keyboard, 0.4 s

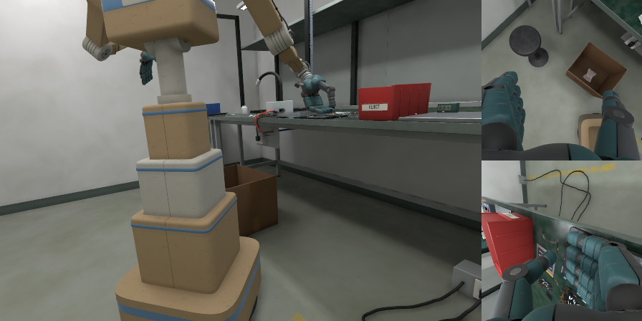R 415 41 1241, 37 75 -55, -42 67 61, 19, tips 0 -24 181, 43 21 184, 14 21 184, -14 21 184, -43 21 184. L -511 -204 1700, 13 90 42, 95 0 -30, 156, tips 0 97 180, 43 -93 183, 14 -93 183, -14 -93 183, -43 -93 183. Camera 858, -2 22 98, 100 7 0

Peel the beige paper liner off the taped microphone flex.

R> a6 r21 w10 i5 q2 j3
